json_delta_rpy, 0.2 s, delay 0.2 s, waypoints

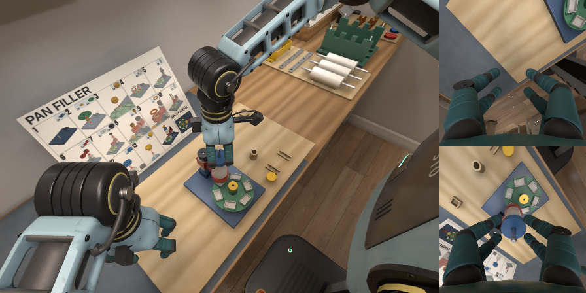R 419 46 182, 0 0 -100, -73 69 0, 33, tips 18 -25 130, 19 25 131, -19 27 131, -19 -28 131. L 380 286 180, 0 1 -100, -64 -77 -1, 40, tips 19 28 131, 19 -28 131, -19 -28 131, -19 28 131. Base. Camera 204 262 608, 43 -43 -79, -74 -67 -3

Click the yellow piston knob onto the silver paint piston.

{"right": {"position": {"x": -9.3, "y": -13.0, "z": 49.7}, "rotation": {"roll": -0.6, "pitch": 0.9, "yaw": 25.4}, "grip": 0.36, "thumb": {"thumb_x": 0.0, "thumb_y": -3.0, "thumb_z": 1.0}, "index": {"index_x": 0.0, "index_y": 3.0, "index_z": 0.0}, "middle": {"middle_x": 0.0, "middle_y": 0.6, "middle_z": 0.0}, "ring": {"ring_x": 0.0, "ring_y": -0.1, "ring_z": 0.0}}, "left": {"position": {"x": -0.2, "y": 0.4, "z": -0.1}, "thumb": {"thumb_x": 0.0, "thumb_y": 0.1, "thumb_z": 0.0}, "index": {"index_x": 0.0, "index_y": -0.1, "index_z": 0.0}, "middle": {"middle_x": 0.0, "middle_y": 0.5, "middle_z": 0.0}, "ring": {"ring_x": 0.0, "ring_y": 0.3, "ring_z": 0.1}}, "base": {"forward": 0.0, "left": -0.2, "turn_left": 0.0}}
